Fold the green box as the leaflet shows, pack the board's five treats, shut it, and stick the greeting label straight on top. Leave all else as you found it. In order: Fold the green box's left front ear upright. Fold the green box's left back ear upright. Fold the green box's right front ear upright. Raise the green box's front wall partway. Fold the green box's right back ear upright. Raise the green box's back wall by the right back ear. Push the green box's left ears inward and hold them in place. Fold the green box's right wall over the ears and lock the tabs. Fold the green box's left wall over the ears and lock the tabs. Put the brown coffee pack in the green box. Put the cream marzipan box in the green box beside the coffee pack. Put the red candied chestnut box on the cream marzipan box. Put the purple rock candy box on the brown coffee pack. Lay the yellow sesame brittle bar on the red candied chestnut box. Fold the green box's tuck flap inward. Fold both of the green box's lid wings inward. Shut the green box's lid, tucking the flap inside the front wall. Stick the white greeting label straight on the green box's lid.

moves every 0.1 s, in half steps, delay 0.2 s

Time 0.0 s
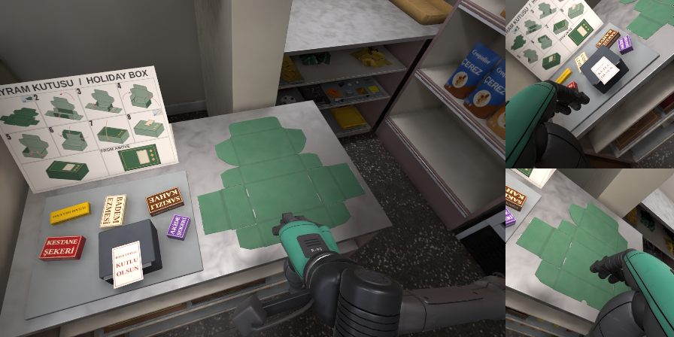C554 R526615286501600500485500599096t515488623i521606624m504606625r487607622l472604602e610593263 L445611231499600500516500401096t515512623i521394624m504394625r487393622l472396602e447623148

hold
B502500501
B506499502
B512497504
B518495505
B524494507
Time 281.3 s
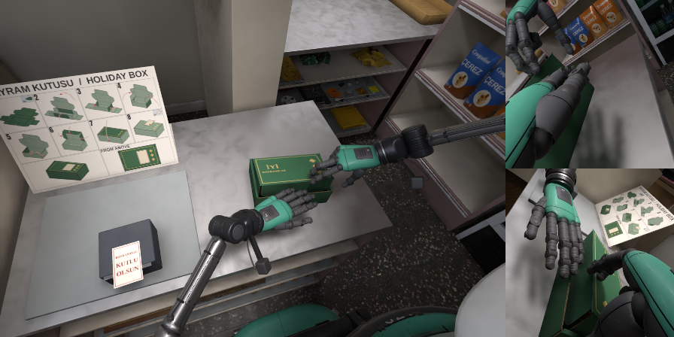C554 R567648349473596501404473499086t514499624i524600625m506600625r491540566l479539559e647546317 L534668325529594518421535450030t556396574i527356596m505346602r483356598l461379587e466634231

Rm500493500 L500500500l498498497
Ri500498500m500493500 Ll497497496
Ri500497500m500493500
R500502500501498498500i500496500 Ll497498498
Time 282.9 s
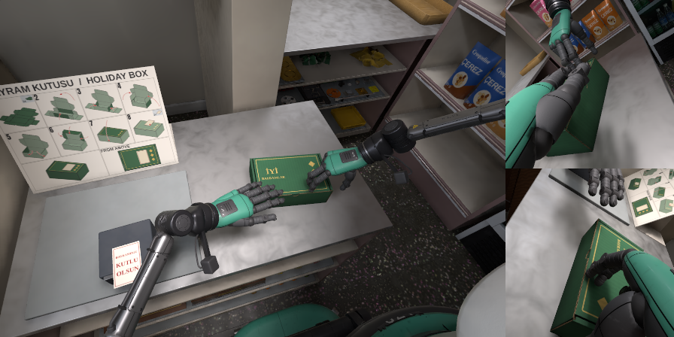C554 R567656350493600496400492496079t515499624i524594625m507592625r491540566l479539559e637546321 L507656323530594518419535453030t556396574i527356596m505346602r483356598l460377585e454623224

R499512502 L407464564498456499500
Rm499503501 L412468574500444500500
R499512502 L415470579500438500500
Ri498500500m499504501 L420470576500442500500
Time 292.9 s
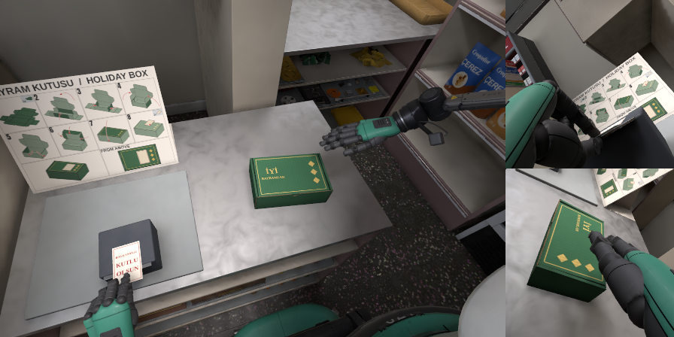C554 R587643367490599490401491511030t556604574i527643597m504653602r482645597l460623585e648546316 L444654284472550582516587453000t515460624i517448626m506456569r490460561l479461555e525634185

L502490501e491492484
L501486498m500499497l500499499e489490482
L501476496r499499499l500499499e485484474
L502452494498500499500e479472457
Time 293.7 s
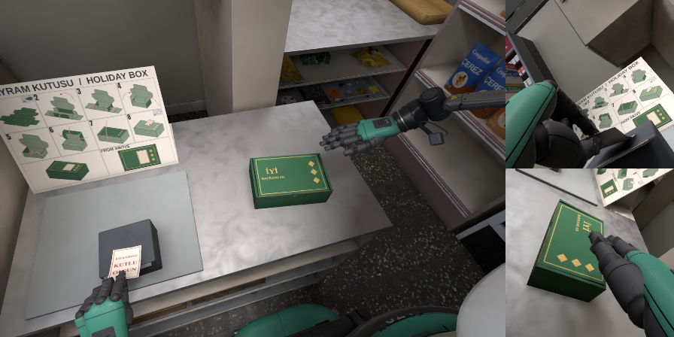C554 R587643367490599490401491511030t556604574i527643597m504653602r482645597l460623585e648546316 L446642284472553580517585450000t515460623i518450625m506455563r490459557l478459551e518625172

L589488587497504495500
L592498598501502496500
L591500600501502496500
L592500598501504496500e439550556
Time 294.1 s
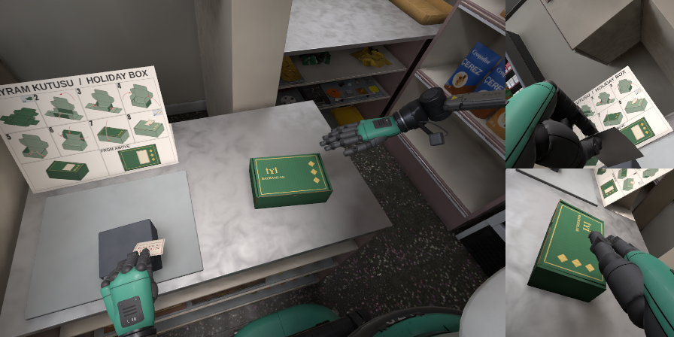C554 R587643367490599490401491511030t556604574i527643597m504653602r482645597l460623585e648546316 L460636295476558578520582446000t515460623i517450625m506455563r490458556l478459551e511622169

L591502594501504496500e454556569
L589504587501504496500e477556577
L588502578501506498500e494550576
L587502569501506498500t503490497r500499499l500499500e514544572
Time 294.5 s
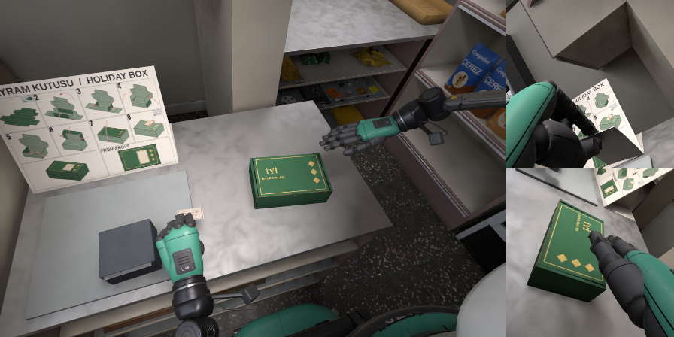C554 R587643367490599490401491511030t556604574i527643597m504653602r482645597l460623585e648546316 L481636317479557579521582446000t515460623i517450625m506455563r490458556l478459551e499635184

L587502563501504496500e528538566
L587502556501504496500e518532565
R500502500 L583502553501504496500e502526564
R500512500 L582504551501504496500e488522568
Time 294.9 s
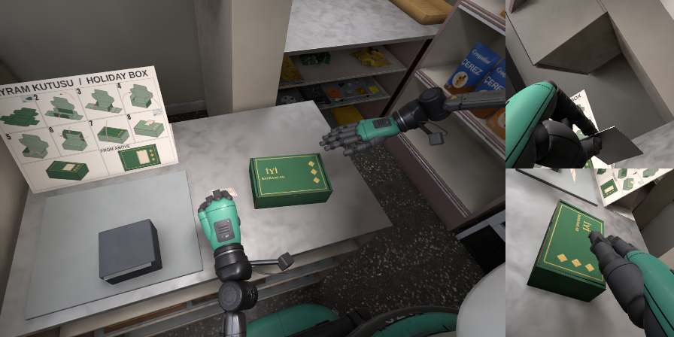C554 R587643367490599490401491511030t556604574i527643597m504653602r482645597l460623585e648546316 L498637331482557580522582446000t515460624i517450625m506455563r490457556l478458551e504643198

R500522500 L582502551501504496500e479518575
R500528500 L584504551499506496500e473516582
R500528500 L582504551e485512583
R500526500 L583504549499504497500e490508587
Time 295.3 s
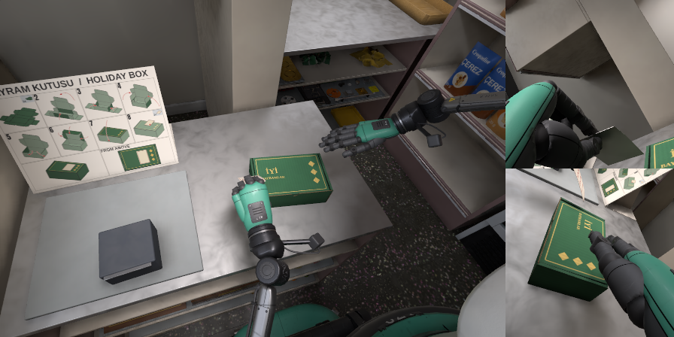C554 R587646367490599490401491511030t556604574i527643597m504653602r482645597l460623585e648547317 L513637340485557581522582447000t515460624i517450625m506455563r490457556l478458551e502646208

R500526500 L585502549501504496500e490502592
R500526500 L583502549501504496500e488496599
R500526500 L582502551501504496500e499490597
R500526500 L582504551e526490580
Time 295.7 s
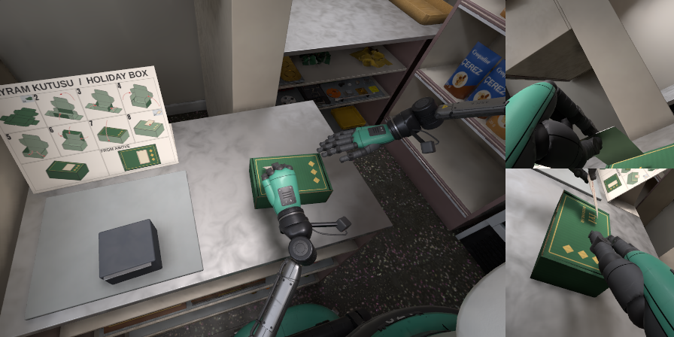C554 R587651367490599490401491511030t556604574i527643597m504653602r482645597l460623585e648551319 L531638351488557581523581446000t515460624i517450625m506455563r490457556l478458551e499648226

R500524500 L574502544499504497500
L545500523
L515498507
hold
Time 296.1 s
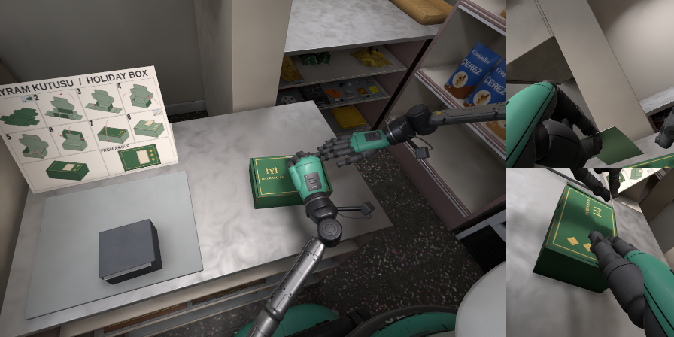C554 R587657367490599490401491511030t556604574i527643597m504653602r482645597l460623585e647555320 L547639361490557582523581446000t515460624i517450625m506455563r490457556l478458551e504646243

hold
hold
L491508495
L485518489500498500500
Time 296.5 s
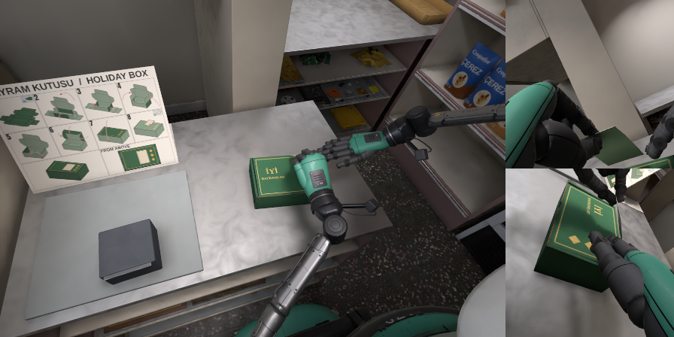C554 R587657367490599490401491511030t556604574i527643597m504653602r482645597l460623585e647555320 L549639362491557582523581446000t515460624i517450625m506455563r490457556l478458551e505646244

L486524485
L495524484
L502524482
R500500500 L503522480
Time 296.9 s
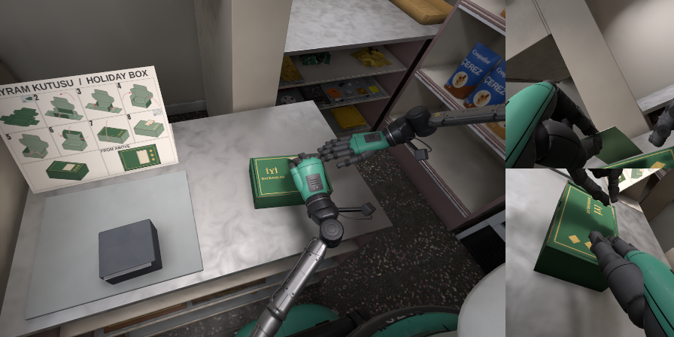C554 R587657367490599490401491511030t556604574i527643597m504653602r482645597l460623585e647555320 L546642360490557582524581446000t515460624i517450625m506455563r490457556l478458551e503646242

L503522480
L502522482
L501524484
L503522486
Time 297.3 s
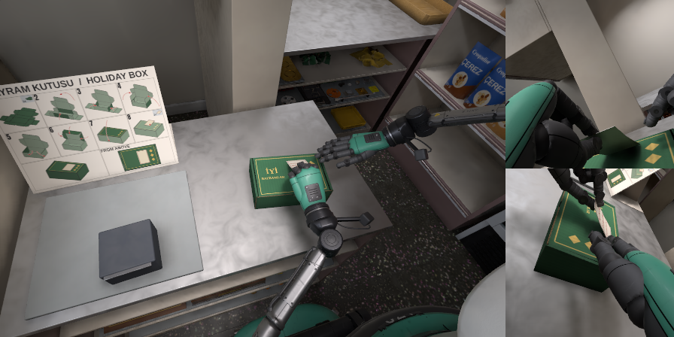C554 R587657367490599490401491511030t556604574i527643597m504653602r482645597l460623585e647555320 L547646356490557582524581446000t515460624i517450625m506455563r490457556l478458551e502647238

L501522490
L500520494
L499514496
hold
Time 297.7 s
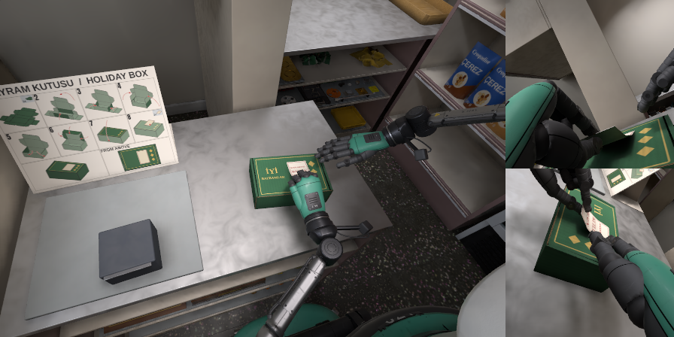C554 R587657367490599490401491511030t556604574i527643597m504653602r482645597l460623585e647555320 L547651353490557582524581446000t515460624i517450625m506455563r490457556l478458551e502647236

hold
hold
R475504494
R448510487
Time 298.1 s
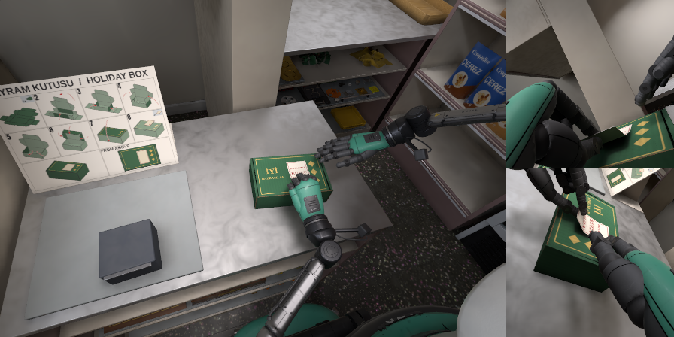C554 R587657367490599490401491511030t556604574i527643597m504653602r482645597l460623585e647555320 L547653353490557582524581446000t515460624i517450625m506455563r490457556l478458551e502647236

R435514485
R444516485
R463518490
R485520495
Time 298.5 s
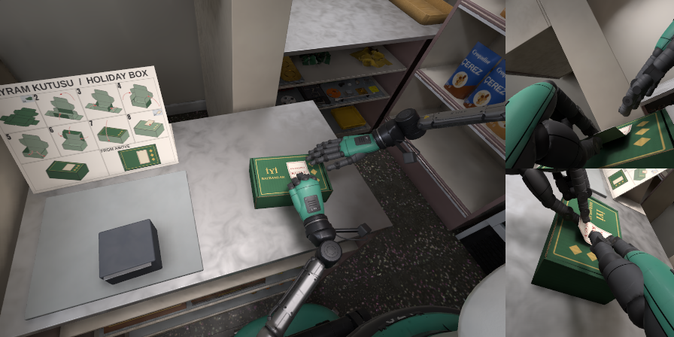C554 R577660365490599490401491511030t556604574i527643597m504653602r482645597l460623585e641556323 L547653353490557582524581446000t515460624i517450625m506455563r490457556l478458551e502647236

R497518501
R502514501
R500510500
R500510500
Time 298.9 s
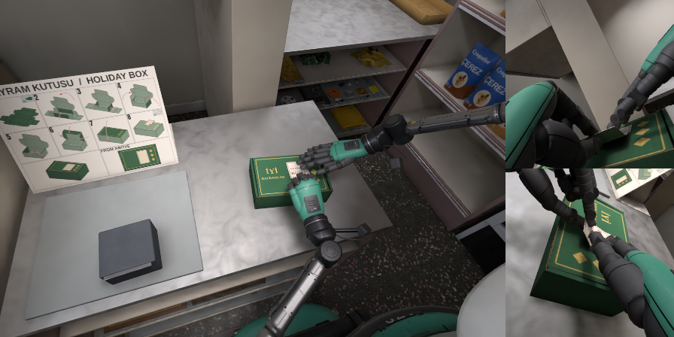C554 R574663364490599490401491511030t556604574i527643597m504653602r482645597l460623585e640558324 L547653353490557582524581446000t515460624i517450625m506455563r490457556l478458551e502647236

hold
L500500500
Rm499498503
Rm499497503
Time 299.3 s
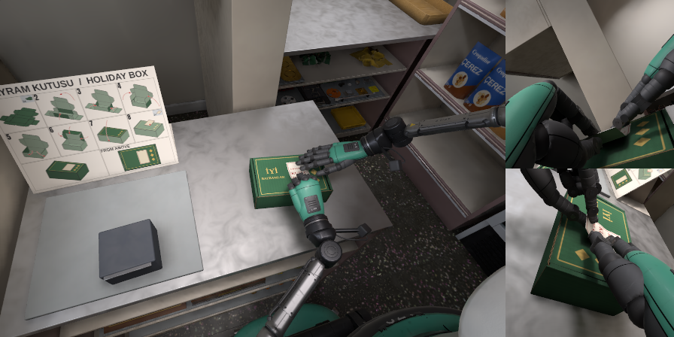C554 R574665364489599491401490511031t556604574i527643597m505655600r483646596l460623585e641560324 L547653353490557582524581446000t515460624i517450625m506455563r490457556l478458551e502647236

R500504500m499497504r500498502
R500506500 L500500500
R501506498499500496500m498496504r499498502
R501506498m498497504
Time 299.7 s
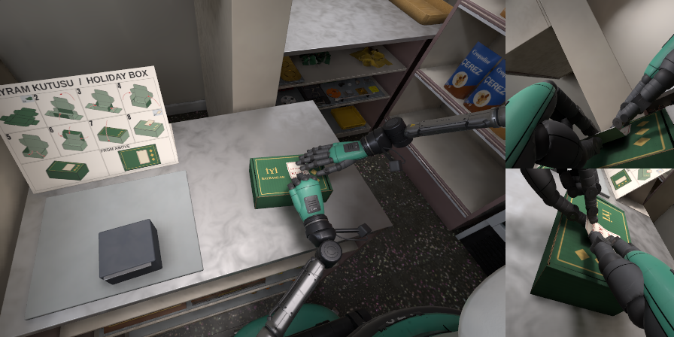C554 R574665364488599491401489511031t556604574i527643597m505655600r483646596l460623585e641560324 L547653353490557582524581446000t515460624i517450625m506455563r490457556l478458551e502647236

Rm498496504r499497503
Rm499495505
hold
Rm499495505r500497503
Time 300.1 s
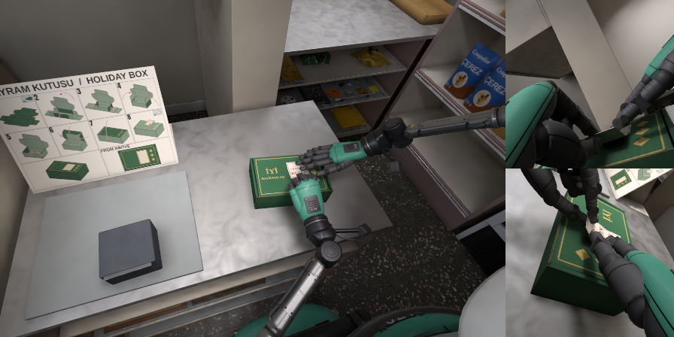C554 R574665364488599491401489511031t556604574i527643597m504655600r482646596l460623585e641560324 L547653353490557582524581446000t515460624i517450625m506455563r490457556l478458551e502647236

Rm499495506r500497504
Lt503493498i502509497
R503508499r500496504 L499496502t501498499i501503499
Rm499495506r500497504 L498492506t500501500i500499500
Rm499494506 L497490508t500501500
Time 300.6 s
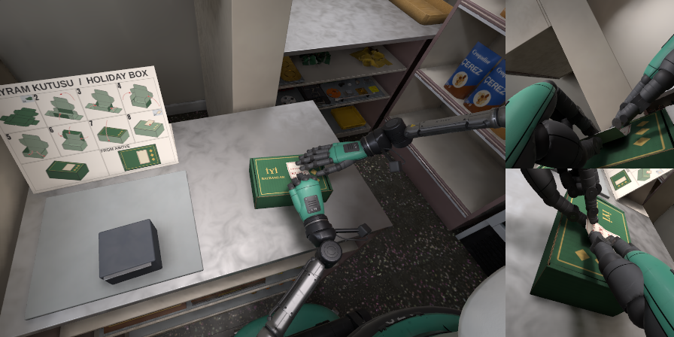C554 R573665364488599492401489510030t556604574i527643597m504654601r482645597l460623585e641560324 L547653353490557582524581446000t515460624i517449625m506455563r490457556l478458551e502647236

Rm499494507 L496492505t500501500i499495501
L497496495t500501500i498492502
Rr500496504 L500498487t500505500i498489500m500500502r500501501l500501501
L502498482t499508500i498486501m500501506r500501502l500500503
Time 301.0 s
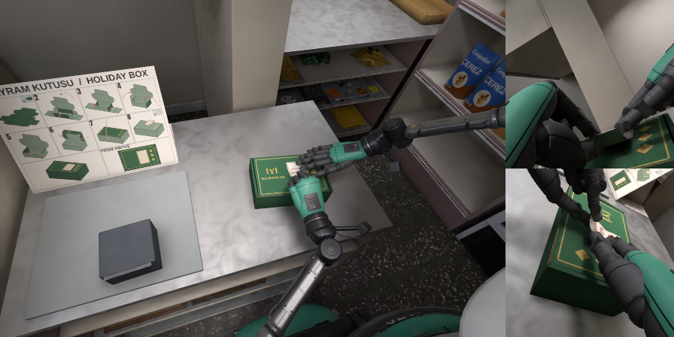C554 R574665364488599492401488510030t556604574i527643597m504654601r482645597l460623585e641561324 L547651353490557582524581446000t515463624i517450625m506455563r490457556l478458551e502647236

Rm498494507 L503492478t499508500i499491500m500501504r500502506l500501504
Rm497494506r499497503 L501486471i500497500m500501506r500501504l501502506
Rm497493507 L499480466t499504499i500501499m500499504r500503504l501502503
Rm497494506 L499476466t500502499m500499504r500502503e484500478
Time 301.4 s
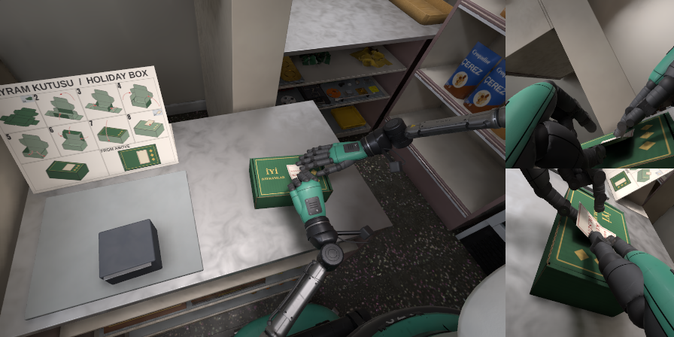C554 R573665364487599492401488510030t556604574i527644597m505654602r483645598l460623585e642561324 L547650349490557582524581446011t515472624i515437626m506457568r490459560l478459555e501648233

L497476470m500500502r500501503l500500502
L497484482t500499500m500500502r500500502
Lr500500502
Rr499498502 Lt500498501m500500502r500499502
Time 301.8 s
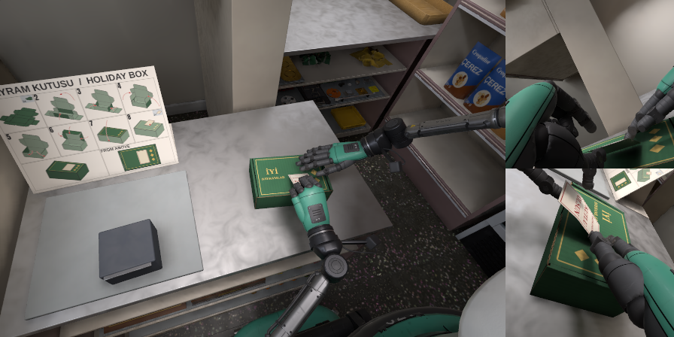C554 R573665364487599492401488510030t556604574i527644597m504654602r482645598l460623585e641561324 L547646343490557582524581446012t515474624i515438625m506456572r490461564l478460558e499648229

hold
Lt500498501l501501501
hold
hold
